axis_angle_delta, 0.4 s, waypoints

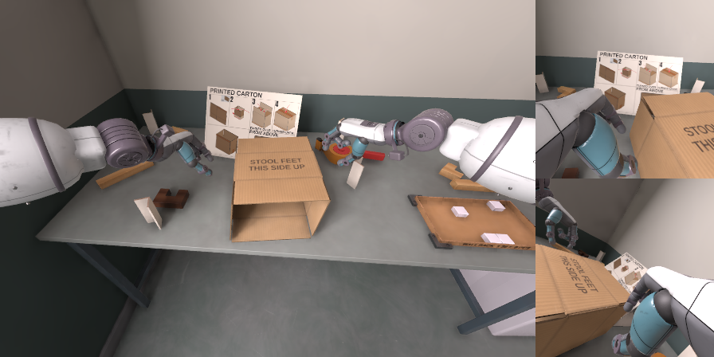R 745 -288 1007, 30 26 -92, 74 54 40, 29, tips 21 24 153, 22 92 154, 9 54 93. L 768 114 985, 3 -57 -82, -100 -1 -3, 28, tips 21 -25 153, 22 -92 155, 9 -54 92. Base. Head -7 43. Camera 211 -10 1420, 73 -9 -68, -12 -99 0

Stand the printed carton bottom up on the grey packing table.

right position: -1.0 -0.4 -0.9; rotation: 0.72 0.20 -0.66 16.7; gripper: 3.4; thumb: 0.0 -0.3 0.0; index: -0.1 0.4 0.1; middle: 0.0 0.0 0.0
left position: -1.0 -1.0 -0.2; rotation: -0.08 -0.99 -0.12 7.5; gripper: 3.4; thumb: 0.0 0.4 0.0; index: -0.1 -0.4 0.0; middle: 0.0 0.0 0.0
base: 0.0 0.0 0.0
